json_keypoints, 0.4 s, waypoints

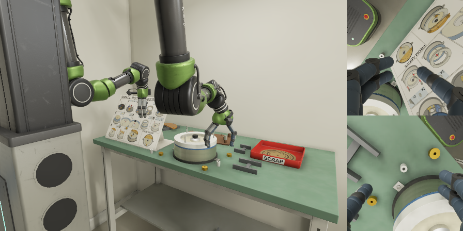R 539 -157 105, -6 5 -100, -74 66 8, 95, tips 0 -57 145, 12 56 147, -12 56 147. L 512 273 193, 0 0 -100, 82 57 0, 34, tips 0 26 145, 12 -25 147, -12 -25 147. Base. Camera -270 -506 409, 79 58 -20, 59 -80 -1
{"right": {"points": [545.7, -163.1, 224.7, 581.4, -195.7, 100.6, 495.6, -119.1, 109.4], "thumb": [0.0, -56.8, 145.4], "index": [11.5, 55.8, 146.6], "middle": [-11.5, 55.6, 146.6]}, "left": {"points": [512.2, 272.6, 312.9, 533.9, 288.0, 192.8, 489.8, 257.4, 192.9], "thumb": [0.0, 25.8, 145.4], "index": [11.5, -24.7, 146.6], "middle": [-11.5, -25.1, 146.7]}, "base": [0.0, 0.0, 0.000]}

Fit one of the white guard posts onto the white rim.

{"right": {"points": [544.2, -163.9, 168.8, 580.1, -196.5, 45.0, 494.8, -120.5, 53.2], "thumb": [0.0, -56.6, 145.3], "index": [11.5, 55.6, 146.3], "middle": [-11.5, 55.5, 146.5]}, "left": {"points": [512.9, 272.4, 312.9, 533.6, 287.9, 192.7, 490.0, 257.6, 193.0], "thumb": [0.0, 25.3, 145.3], "index": [11.5, -25.0, 146.6], "middle": [-11.5, -25.7, 146.7]}, "base": [0.4, 0.4, 0.000]}
